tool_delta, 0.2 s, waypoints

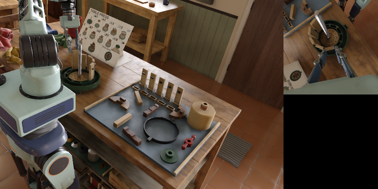R -298 651 1325, 21 92 -34, -84 0 -54, 35. Base. Camera 830, 8 56 82, 99 -15 0

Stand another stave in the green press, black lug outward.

R499500503500500500465 B500500500
